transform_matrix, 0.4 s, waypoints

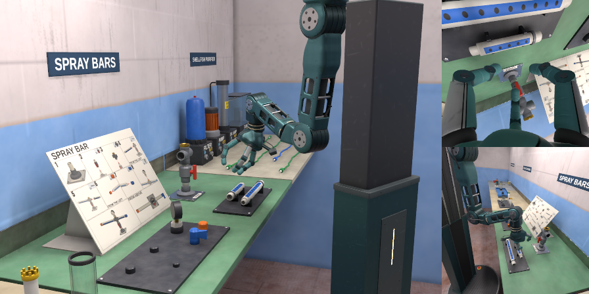R 420 51 116, 21 53 -82, -5 84 54, 58, tips 0 -37 153, 32 18 152, -32 19 152. Base. Camera -782 1040 504, 77 -60 -20, -62 -79 -1
matrix: -0.976 -0.046 0.213 0.420 0.077 0.842 0.533 0.051 -0.204 0.537 -0.819 0.116; gripper: 0.058; thumb: 0.000 -0.037 0.153; index: 0.032 0.018 0.152; middle: -0.032 0.019 0.152
base: 0.000 0.000 0.000

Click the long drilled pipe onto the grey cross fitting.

matrix: -0.906 -0.412 0.098 0.402 -0.343 0.850 0.399 0.034 -0.248 0.328 -0.912 0.111; thumb: 0.000 -0.038 0.153; index: 0.033 0.018 0.152; middle: -0.033 0.018 0.152
